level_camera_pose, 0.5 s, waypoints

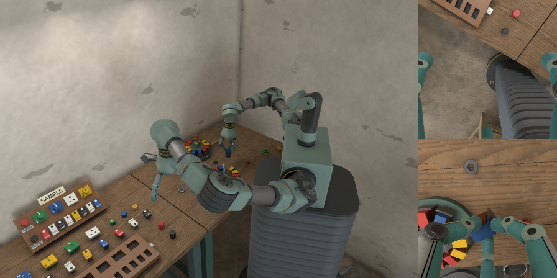R 91 1037 1469, 0 100 1, 97 0 23, 17, tips 0 -17 146, 11 7 145, -17 10 146. L -152 779 873, 0 100 0, -29 0 96, 142, tips 0 82 147, 71 -41 147, -71 -41 147. Base. Camera 1159, -1 55 84, 100 2 0
R523759617500600501597500523017t500500500i500500500m500500500 L462695468500600500471500596142t500500500i500500500m500500500 B500500500

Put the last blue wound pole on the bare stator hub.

R519761599499600500596500529002t499512494i492495495m513488492
